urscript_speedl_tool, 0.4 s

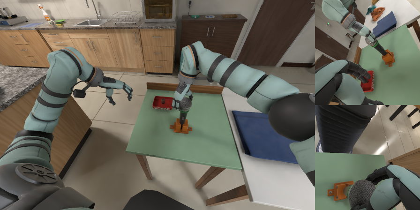R 101 379 360, 35 91 20, -79 41 -46, 50, tips 13 8 105, 18 70 105, 3 70 105. L -161 326 340, 0 100 0, -91 0 -42, 50, tips 13 -8 104, 18 -70 105, 4 -71 105. Base. Camera 584, -4 73 69, 100 5 0

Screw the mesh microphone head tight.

speedl(in_tool([-0.005, 0.000, 0.001, 0.01, 0.87, 1.93]), a=5) # right
rq_move(144) # right
set_thumb([-0.004, 0.003, 0.000]) # right
set_index([0.000, 0.000, 0.000]) # right
set_middle([0.000, 0.000, 0.000]) # right
speedl(in_tool([0.000, 0.000, 0.000, 0.00, 0.00, 0.00]), a=5) # left
rq_move(97) # left
set_thumb([0.000, 0.000, 0.000]) # left
set_index([0.000, 0.000, 0.000]) # left
set_middle([0.000, 0.000, 0.000]) # left
set_base([0.000, 0.000, 0.000])
